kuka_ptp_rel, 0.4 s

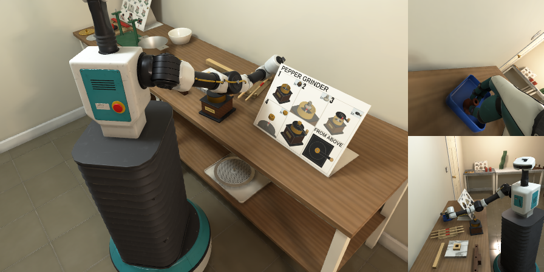R joints 50 34 28 -27 -69 83, 469 -712 32, -6 -21 -98, -15 -96 22, 11, tips 14 34 124, 24 60 125, 6 60 125, -11 43 56, -22 42 51. Torso joints 297. Base. Camera -871 -511 909, 74 17 -65, 17 -98 -7

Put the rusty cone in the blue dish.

PTP_REL {A1 -0.97, A2 0.59, A3 4.31, A4 1.39, A5 -3.03, A6 -1.84}
GRIP(25.7)
SET_thumb({thumb_x -0.5, thumb_y -14.8, thumb_z 0.9})
SET_index({index_x 0.7, index_y 11.6, index_z 0.3})
SET_middle({middle_x 0.3, middle_y 12.4, middle_z 0.8})
SET_ring({ring_x 0.1, ring_y -1.1, ring_z 1.5})
SET_little({little_x 0.2, little_y -0.6, little_z 1.1})
